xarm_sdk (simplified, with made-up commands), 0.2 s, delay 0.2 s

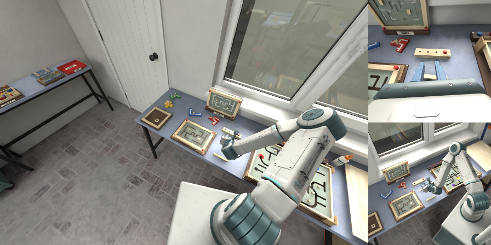R 545 -20 68, 80 -14 -58, -18 -98 0, 26. Base. Camera -2 167 826, 62 14 -78, 22 -98 0
arm.set_servo_cartesian([545.2, -20.5, 67.9, -179.6, -54.6, -10.4])
arm.set_gripper_position(203)
base.move(0.0, 0.0, 0.0)

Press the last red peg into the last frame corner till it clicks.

arm.set_servo_cartesian([588.4, -83.4, 62.6, -180.1, -54.0, -9.9])
